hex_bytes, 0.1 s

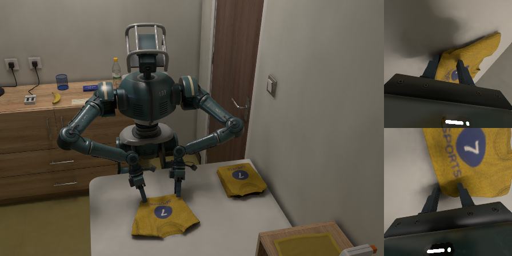R -189 1265 1441, 28 91 -30, 22 -37 -90, 44. L -31 1267 1480, -3 83 -56, 19 -54 -82, 43. Base. Camera 2077, 2 51 86, 100 -3 0

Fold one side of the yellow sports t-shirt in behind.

8028027F880F7F07FE8C77FF8037ED8347F57F08E8800800800
